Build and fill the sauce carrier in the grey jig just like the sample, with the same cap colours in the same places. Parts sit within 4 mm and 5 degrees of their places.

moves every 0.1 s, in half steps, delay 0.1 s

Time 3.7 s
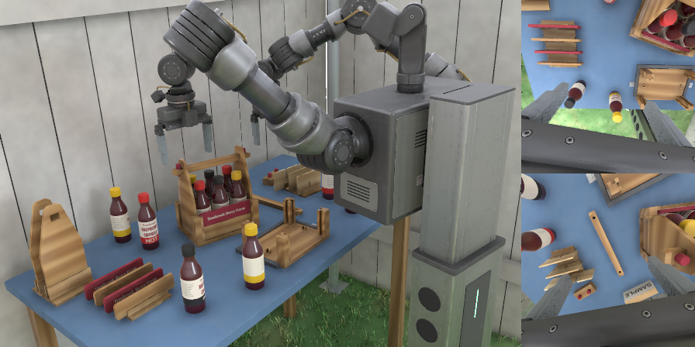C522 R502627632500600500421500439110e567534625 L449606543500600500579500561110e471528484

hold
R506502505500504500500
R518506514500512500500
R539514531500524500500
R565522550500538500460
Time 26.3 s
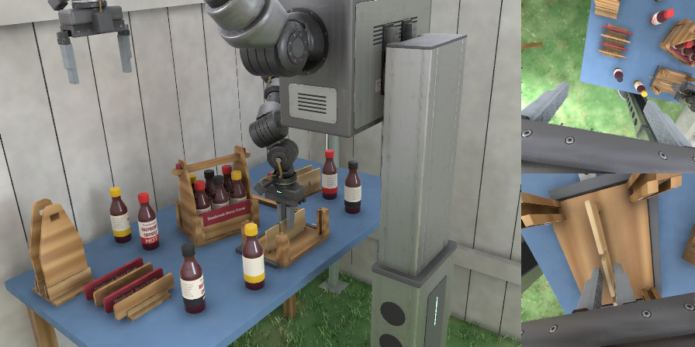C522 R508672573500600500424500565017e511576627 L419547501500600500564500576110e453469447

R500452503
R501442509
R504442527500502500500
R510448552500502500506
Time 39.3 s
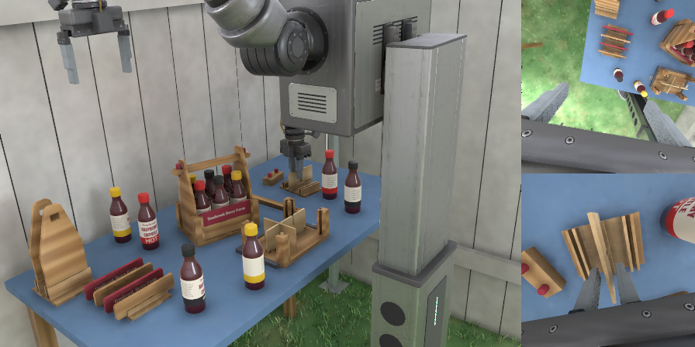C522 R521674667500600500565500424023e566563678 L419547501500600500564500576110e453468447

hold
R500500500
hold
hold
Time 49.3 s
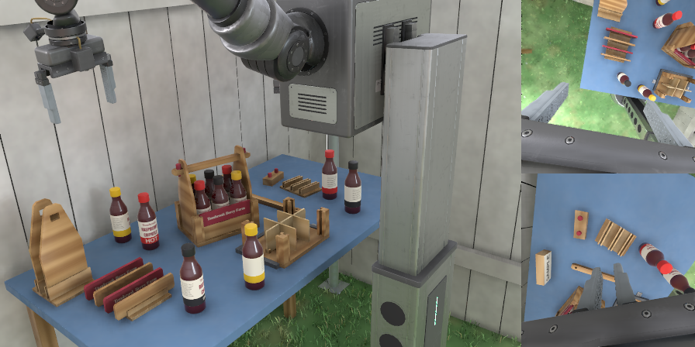C522 R519620675500600500599500488017e573524683 L414563480500599515565489575110e457488424

L506586474513514498500e496582453
L510594486512516496500e491588460
L512598499512520496500e484590470
L516600513510524497500e476594480
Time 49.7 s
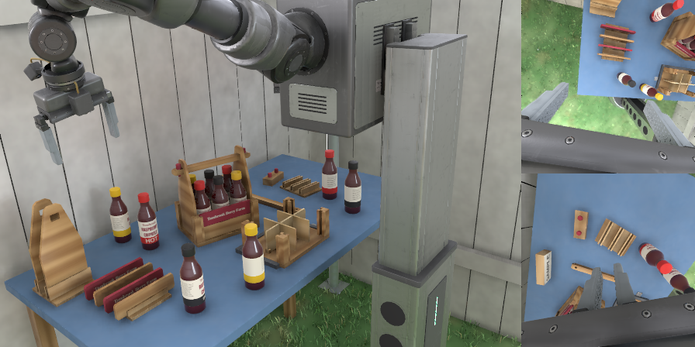C522 R519620675500600500599500488017e573524683 L415581476503597524572481567110e456506415

L520600525512530499500e474596487
L522596538510534500500e467588499
L525592549508538501500e459582515
L528588556507540503500e455576522
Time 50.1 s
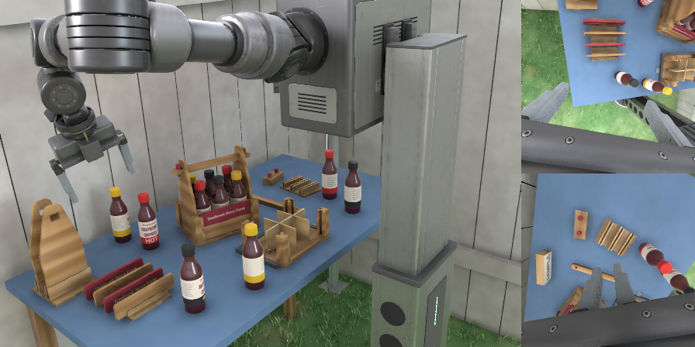C522 R519620675500600500599500488017e573524683 L418598480509595530583476551110e451520414

L529580561505542504500e450570533
L527572562502546506500e447560543
L525562559501548509500e448550547
Re502500499 L521554554500548510500e448540552
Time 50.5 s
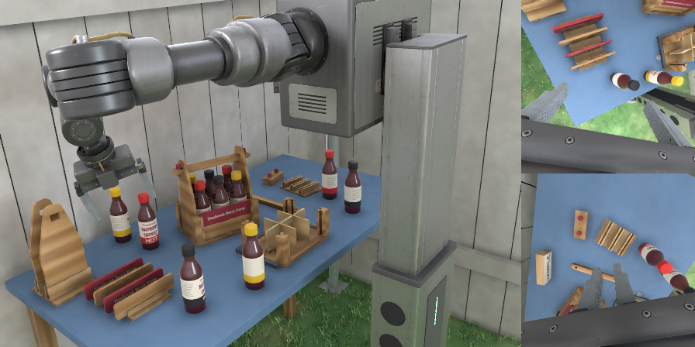C522 R519620675500600500599500488017e573524683 L424617494516594529596478518110e438537423

L518546549498548511500e449528553
L511538543496548512500e449514559
L507532534495546513500e453504558
L501524526492544516500e457496557
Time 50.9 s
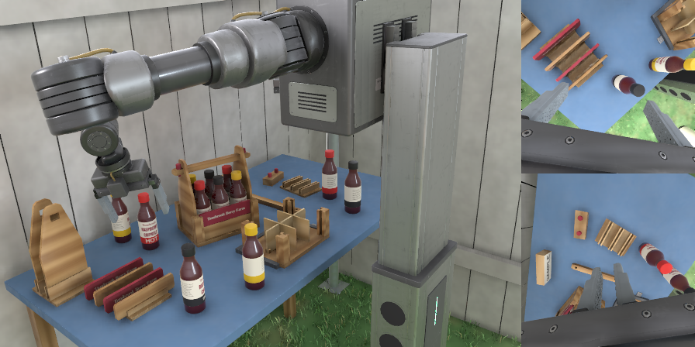C522 R519620675500600500599500488017e573524683 L427626504518596521598485485110e428541434

L498518518492544516500e462488554
L494514512492540516500e467482550
L487510506492536516500e472478544
L484506502490532514500e476478542
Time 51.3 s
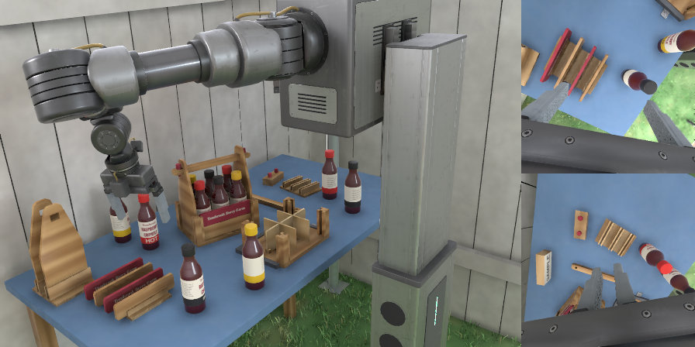C522 R519620675500600500599500488017e573524683 L426630507512599511590494457110e422537445

Re500498500 L483502500490528514500e481476538
L483500497491524511500e484476533
L485498496493520510500e489480523
L487496495494516509500e492482520
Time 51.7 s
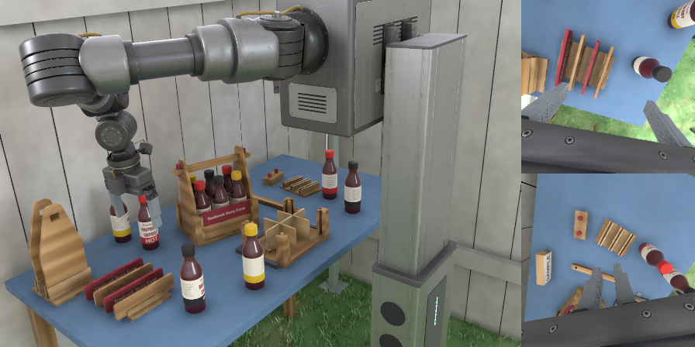C522 R519620675500600500599500488017e573524683 L423630507505600504582498443110e419534450

L489498495495512506500e493484517
L493498497495508503500
hold
hold
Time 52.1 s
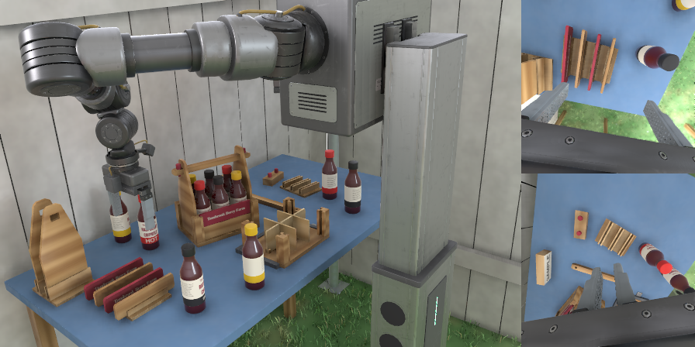C522 R519620675500600500599500488017e573524683 L421630506500600500576500435110e417531454

hold
L500502500
L502514499501500502500e500514497
L500534500e499532498
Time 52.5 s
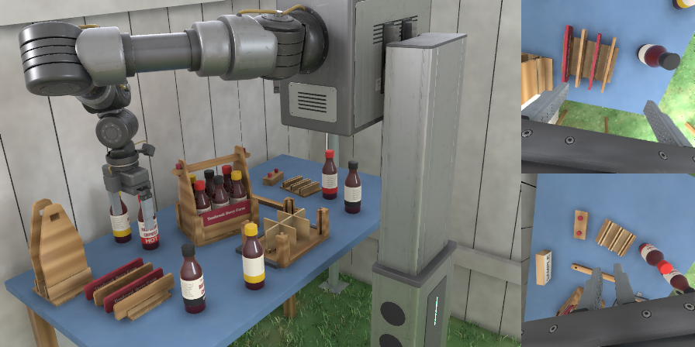C522 R519620675500600500599500488017e573524683 L421631507500600500576500435110e417532454

L502568499e496544508
L500596500500500500460e493556517
L500614500500500500460e493564527
L500618500501500502460e493562532
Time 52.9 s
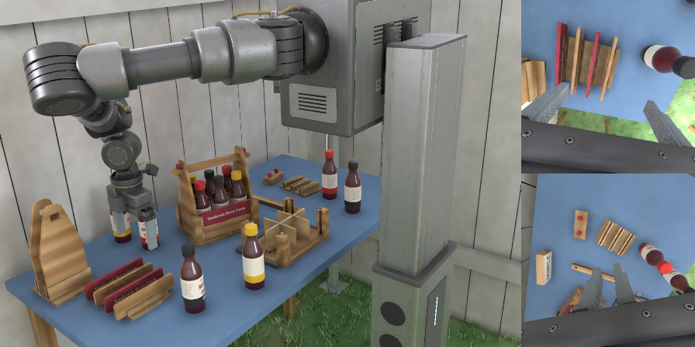C522 R519620675500600500599500488017e573524683 L421648507500600500576500435097e416543458

L500606500501500502460
L500590500501500502460
L500564500502500499460
L500540500503500500460
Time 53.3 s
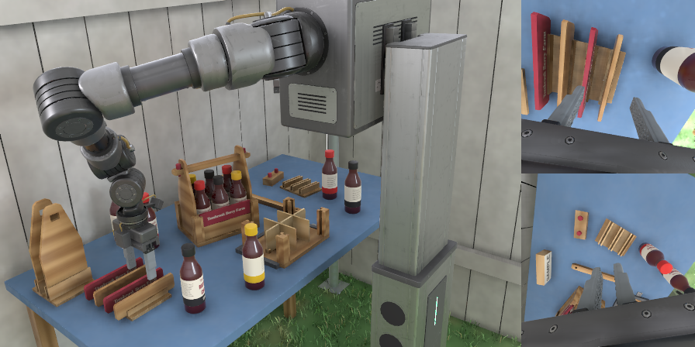C522 R519620675500600500599500488017e573524683 L421667507500600500576500435053e415553464

L500516500501500502473e503514498
Le502506496
hold
hold
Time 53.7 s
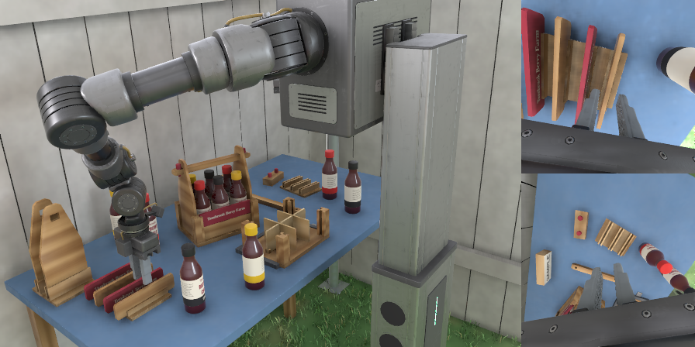C522 R519620675500600500599500488017e573524683 L421669506499600500576501435026e416555463

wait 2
L500514500499500498500
L500528500
L500540500
L500544500
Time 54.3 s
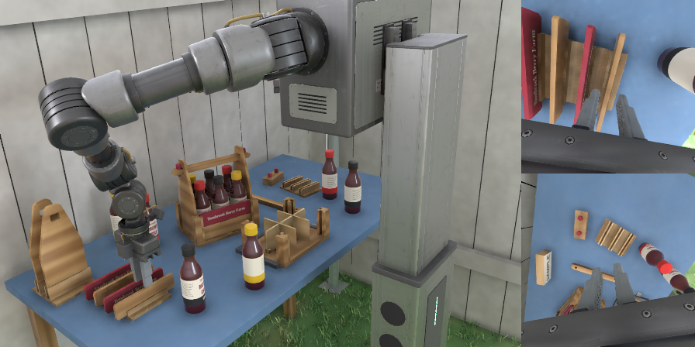C522 R519620675500600500599500488017e573524683 L421673507500600500576500435026e416558465

L500540500
L502530499
L502516499
hold
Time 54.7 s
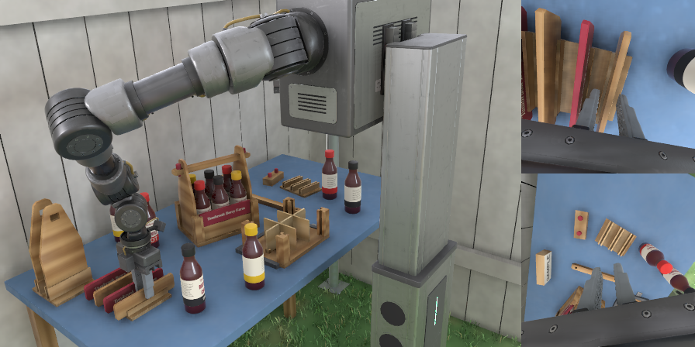C522 R519620675500600500599500488017e573524683 L421680506500600500576500435026e416562468

hold
L500500500500500500474
hold
hold
hold
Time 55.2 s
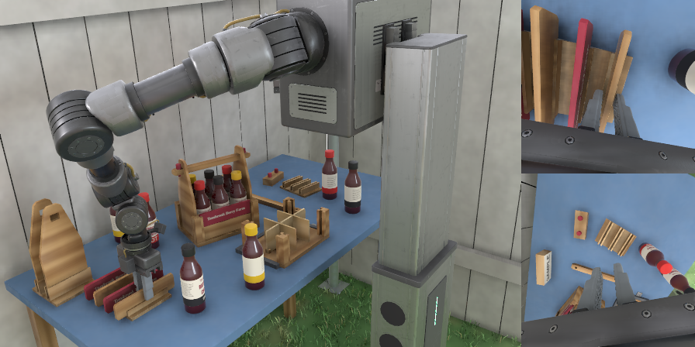C522 R519620675500600500599500488017e573524683 L421680506500600500576500435011e416562468

hold
hold
L500486500
L500470500
L501458502
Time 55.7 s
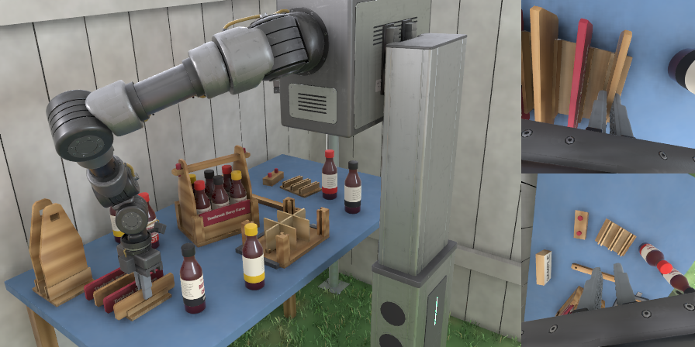C522 R519620675500600500599500488017e573524683 L421680506500600500576500435007e416562467

L506454505
L516456516
L532458531
L555462557e486492546
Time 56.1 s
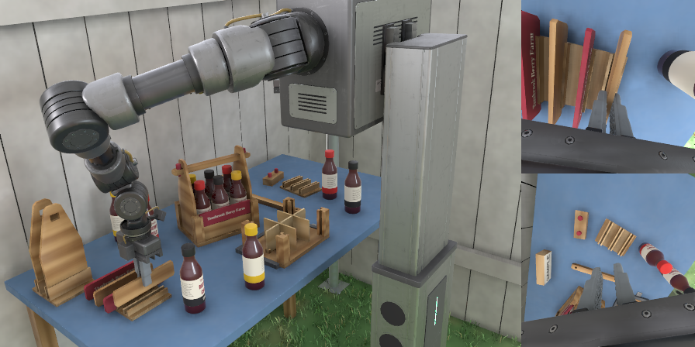C522 R519620675500600500599500488017e573524683 L423670509500600500576500435007e415556466

L575466577e483500576
L586468586e484506598
L591468590e489512609
L591466590e495508624
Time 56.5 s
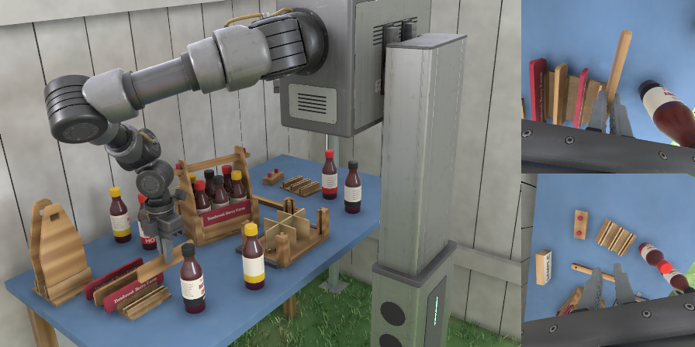C522 R519620675500600500599500488017e573524683 L438663524500600500576500435007e412557484

L590466588e504504637
L588468589e515504642
L589470591e526504643
L592478592e540506646
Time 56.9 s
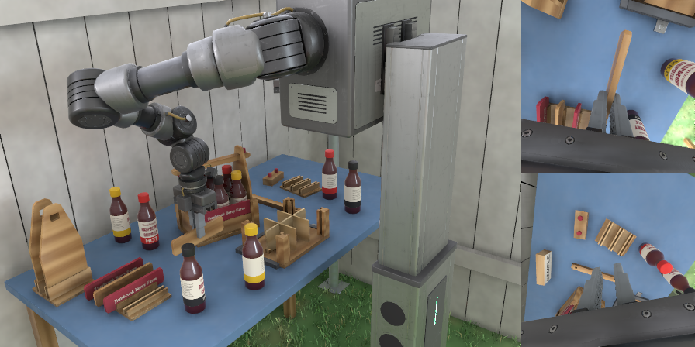C522 R519620675500600500599500488017e573524683 L456656542500600500576500435007e415558512

L592486592e552508642
L592492592e563510634
L593494593e572510625
L594494590e582490626
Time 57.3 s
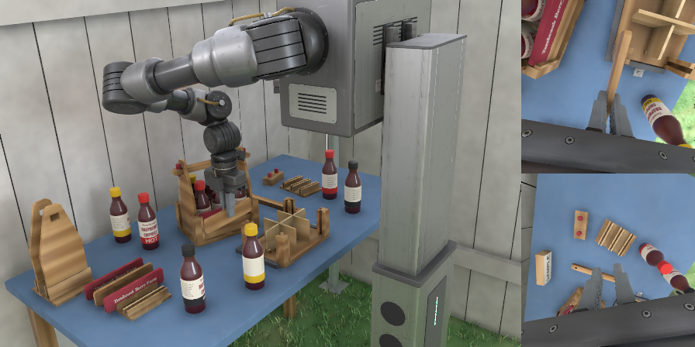C522 R519620675500600500599500488017e573524683 L474653561500600500576500435007e427560540

L591496590e586480618
L578498579e577486590
L566502566
L546510544
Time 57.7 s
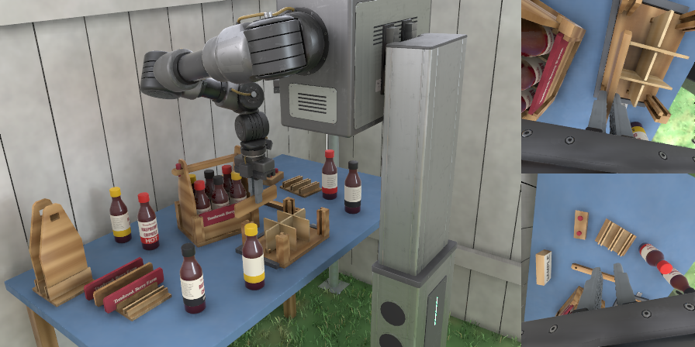C522 R519620675500600500599500488017e573524683 L492653578500600499576500435007e443558559

L525514524503500500500
L509512509
hold
hold
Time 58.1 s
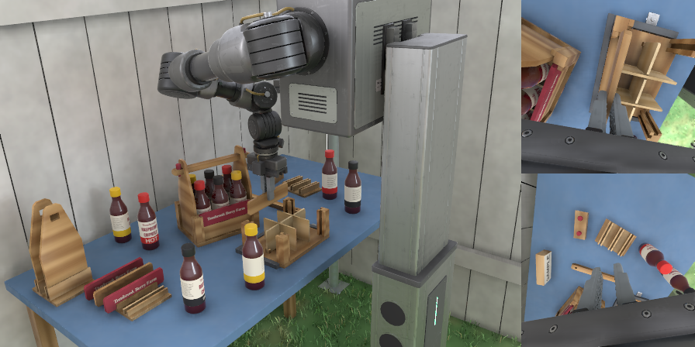C522 R519620675500600500599500488017e573524683 L497655583500600500576500435007e447560562

hold
hold
L500510500
L499522498497500500500
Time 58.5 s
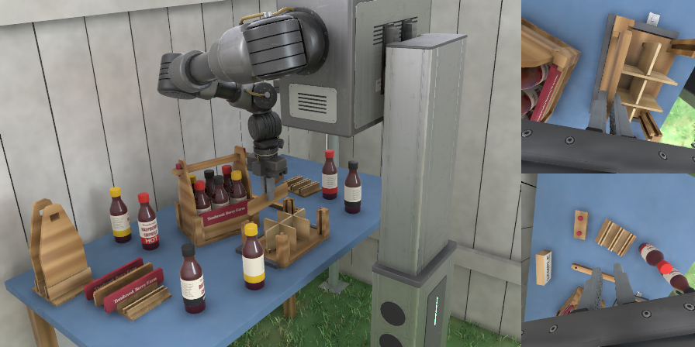C522 R519620675500600500599500488017e573524683 L497655583500600500576501435007e447560562

L499526498
L500526500
L500528500
L500534500
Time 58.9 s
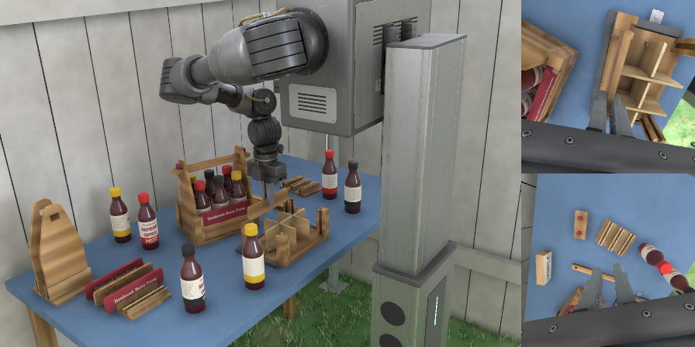C522 R519620675500600500599500488017e573524683 L496661583500600499576499435007e448565561

L500546500
L500558500
L499564498
L500562500e514536492
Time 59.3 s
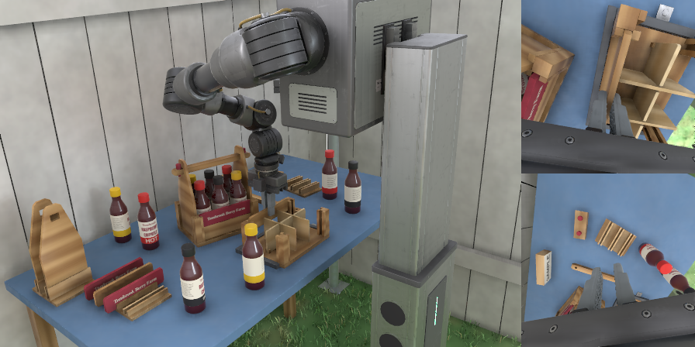C522 R519620675500600500599500488017e573524683 L496671583500600499576499435007e450572559

L500546500
L500528500
L500512500
hold
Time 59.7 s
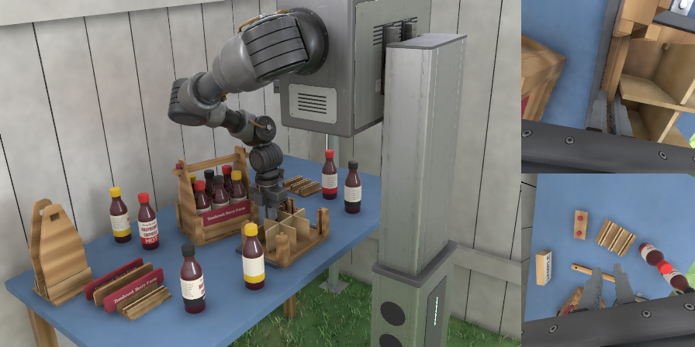C522 R519620675500600500599500488017e573524683 L496679583500600499576499435007e452576558

L500500500500500500500
hold
hold
L502500499500500500513
hold
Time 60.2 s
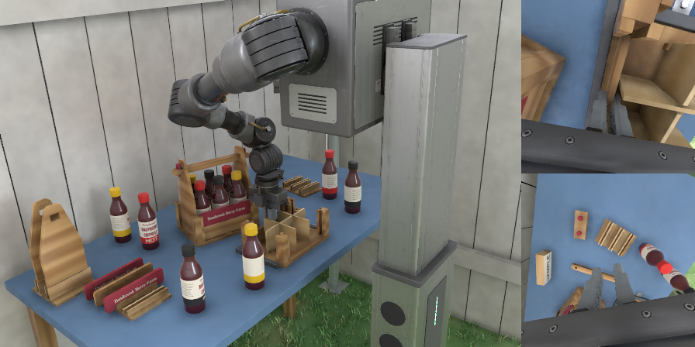C522 R519620675500600500599500488017e573524683 L496679583500600500576500435007e452576558

hold
hold
hold
hold
L500484500
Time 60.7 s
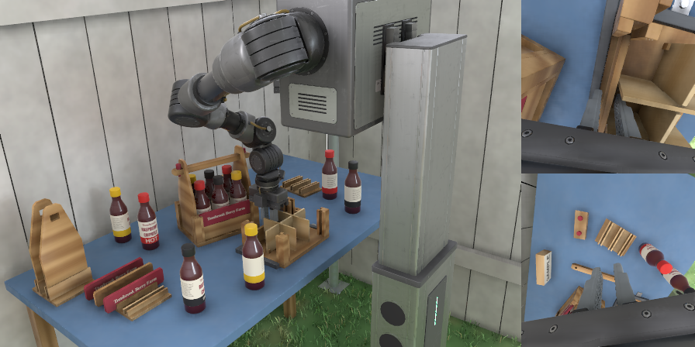C522 R519620675500600500599500488017e573524683 L497679583500600499576500435020e452577558

L500462500
L497428500
L491406494500500500506
L463416475502500499500e444434483
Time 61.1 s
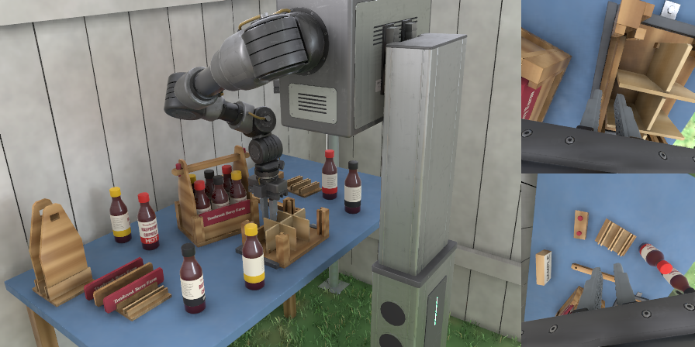C522 R519620675500600500599500488017e573524683 L496667583500600500576500435020e448569559

L432444453505500497500
L408474436505500494500
L395490428505500494500
L393498426505500494500
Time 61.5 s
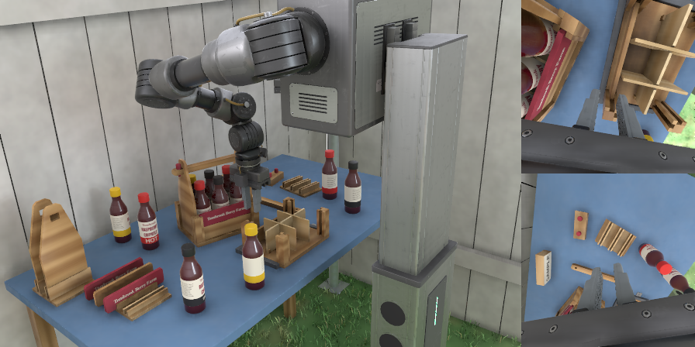C522 R519620675500600500599500488017e573524683 L479659572503600504576500435026e430561543

L395500428505500494500e419478369
L396500429507500495500e430478361
L396498429507500495500e442476357
L397500428507500493500e457476356
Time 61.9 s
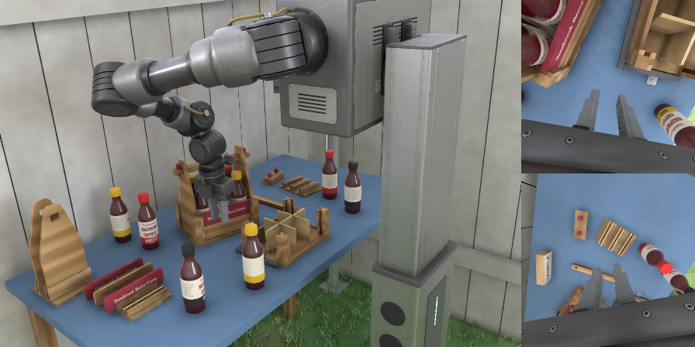C522 R519620675500600500599500488017e573524683 L458659557507599508576500435026e415557516

L395500428507500493500
L395500428508500494500
L397500428507500495500
L396504429507500495500
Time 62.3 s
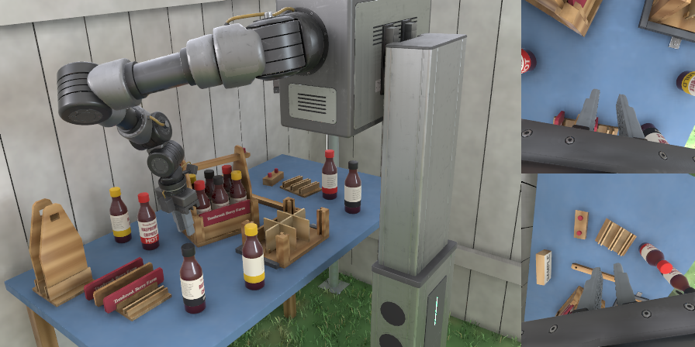C522 R519620675500600500599500488017e573524683 L437659542511599513576500435026e411553488

L396508429507500495500e505484410
L397518431507500495500e508492425
L401524433507500495500e511510440
L413530439507500495500
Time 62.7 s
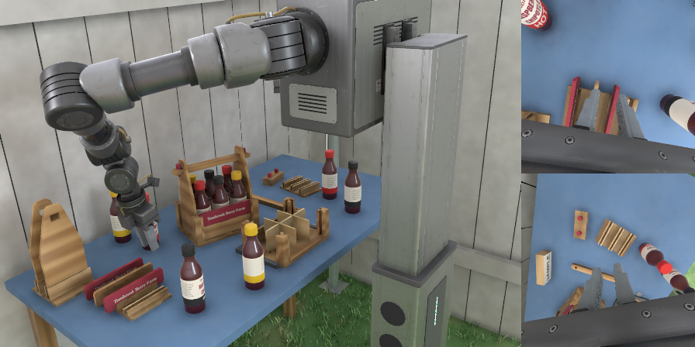C522 R519620675500600500599500488017e573524683 L416662528515597517576500434026e413551472

L428530451505498497500
L454528469
L475522486502500499500
L491514494
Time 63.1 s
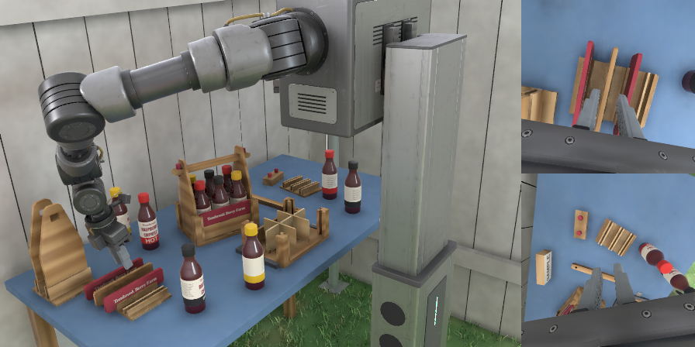C522 R519620675500600500599500488017e573524683 L406667521517597520576500435026e414554469

hold
hold
hold
L500512500
L501528502498498501500
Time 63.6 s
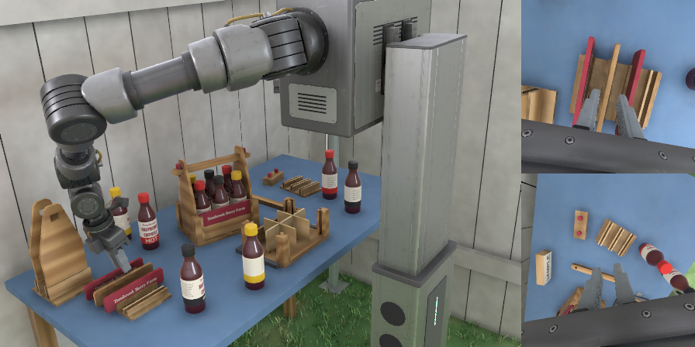C522 R519620675500600500599500488017e573524683 L405669520517596520576500435026e414556470

L501542502
L500546500
L502542499
L502530499
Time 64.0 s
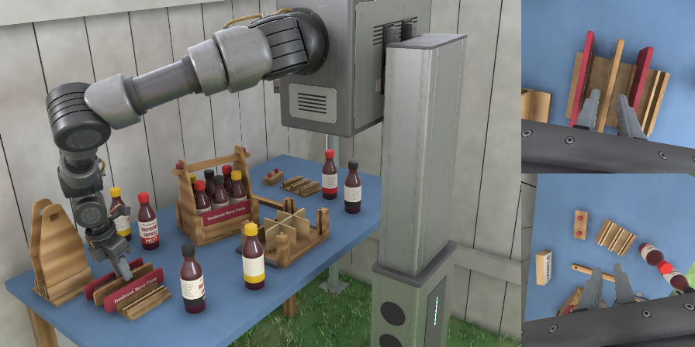C522 R519620675500600500599500488017e573524683 L405677521517597519576500435026e415562474

L500516500
L500506500
hold
L500500500501500502474
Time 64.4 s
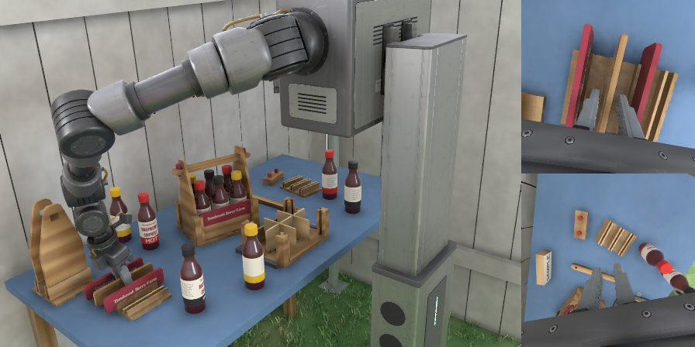C522 R519620675500600500599500488017e573524683 L405680521517597519576500435026e415563475

hold
hold
hold
hold
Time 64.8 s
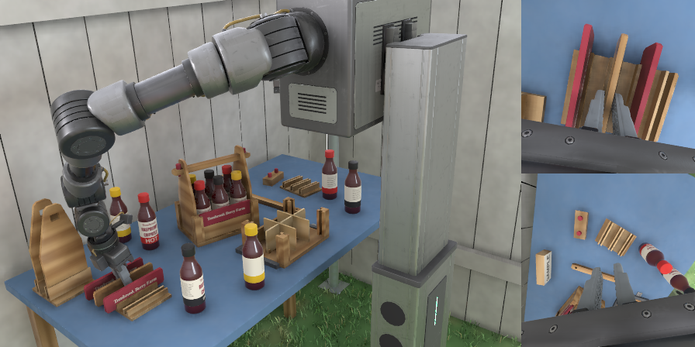C522 R519620675500600500599500488017e573524683 L405680521516597520576501435007e415563474

hold
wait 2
L500484500
L500466500
L506450501
